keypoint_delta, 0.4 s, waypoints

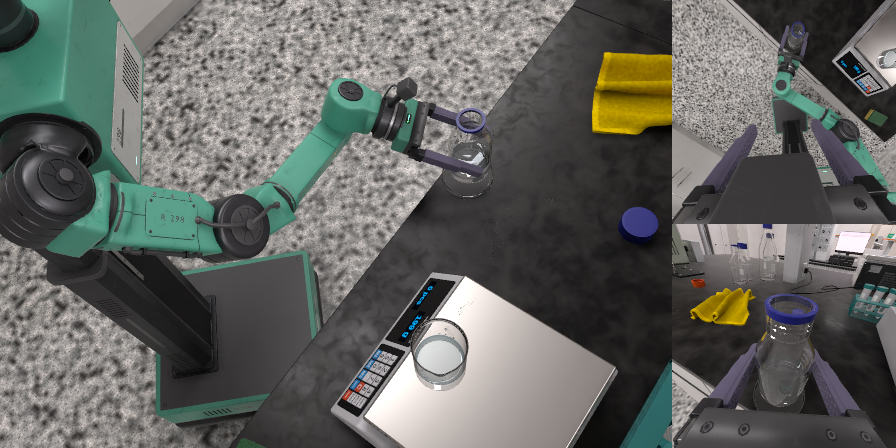R 96 910 594, 90 37 -22, -24 0 -97, 69. L -136 529 637, 0 100 0, 13 0 -99, 80. Camera 1851, -13 88 46, 99 15 0

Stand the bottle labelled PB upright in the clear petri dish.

R499501500498501491503501510 L500500500499500500499500500
